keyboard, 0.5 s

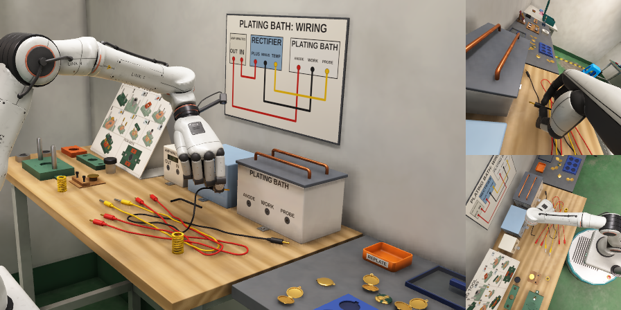R -37 441 1272, 14 99 4, 33 -1 -94, 0, tips 23 52 154, 26 78 157, 9 64 89, -15 61 79, -32 60 72. Base. Camera 1323, 1 26 97, 100 -2 0

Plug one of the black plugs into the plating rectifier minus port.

> a61 f15 w85 i4 q12 l8
